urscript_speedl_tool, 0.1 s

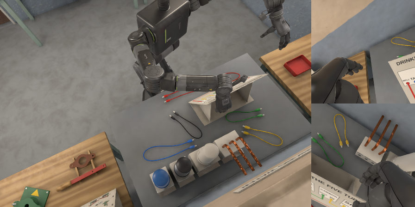R 289 954 443, -7 86 51, 39 50 -78, 42, tips 15 18 124, 21 75 126, 4 75 125, -12 76 122, -28 78 109. L 581 856 743, 0 100 0, -69 0 72, 96, tips 15 12 123, 21 -106 124, 4 -106 125, -13 -107 122, -28 -104 102. Base. Camera 2089, -6 91 41, 100 6 0

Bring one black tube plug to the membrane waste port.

speedl(in_tool([-0.023, 0.007, 0.115, 0.00, 0.00, 0.00]), a=5) # right
rq_move(142) # right
set_thumb([0.000, 0.000, 0.000]) # right
set_index([0.000, 0.000, 0.000]) # right
set_middle([0.000, 0.000, 0.000]) # right
set_ring([0.000, 0.000, 0.000]) # right
set_little([0.000, 0.000, 0.000]) # right
speedl(in_tool([0.000, 0.000, 0.000, 0.00, 0.00, 0.00]), a=5) # left
rq_move(0) # left
set_thumb([0.000, 0.000, 0.000]) # left
set_index([0.000, 0.000, 0.000]) # left
set_middle([0.000, 0.000, 0.000]) # left
set_ring([0.000, 0.000, 0.000]) # left
set_little([0.000, 0.000, 0.000]) # left
set_base([0.000, 0.000, 0.00])
